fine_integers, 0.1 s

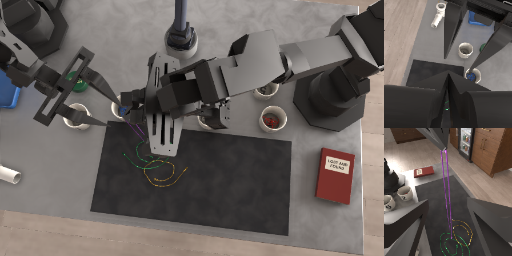R 334 -37 310, 21 86 -47, 97 -24 0, 41. L 343 15 356, 14 -63 -77, -98 -22 0, 0. Camera 451 153 831, -23 -7 -97, -24 97 -1
33419,-3707,30978,-17712,-13902,-10691,4105,34267,1487,35632,20328,-16308,7400,0

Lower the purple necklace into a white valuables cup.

33419,-3689,30978,-17713,-13923,-10690,4106,34260,1496,35622,20331,-16312,7391,0
